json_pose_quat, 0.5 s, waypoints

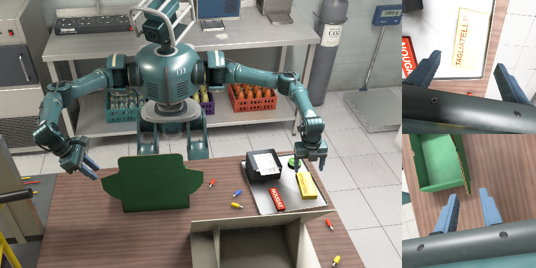R 593 -240 236, -2 52 -85, 100 2 -1, 32. L 501 532 115, 0 11 -99, 6 99 11, 81. Base. Camera 1486 67 1132, -77 4 -64, 6 100 0
{"right": {"position": [0.593, -0.240, 0.236], "rotation": [0.197, -0.674, -0.687, -0.187], "gripper": 0.032}, "left": {"position": [0.501, 0.532, 0.115], "rotation": [0.000, -0.030, -0.998, -0.053], "gripper": 0.081}, "base": [0.000, 0.000, 0.000]}

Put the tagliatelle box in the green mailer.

{"right": {"position": [0.593, -0.239, 0.236]}, "left": {"position": [0.499, 0.532, 0.076], "rotation": [0.001, -0.025, -0.998, -0.052], "gripper": 0.079}}
